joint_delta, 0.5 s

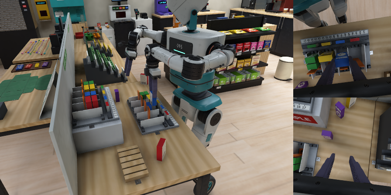R joints 103 89 -95 142 -97 89 -114, 335 -341 163, 25 -6 -97, -24 -97 0, 50. L joints 94 19 -88 112 95 -92 -100, 349 22 156, 0 0 -100, 24 97 0, 43. Torso joints 397. Base. Camera 912 887 706, -45 -75 -49, -85 53 -3

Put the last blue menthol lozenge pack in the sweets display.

L432502440503408551502497 B500500500
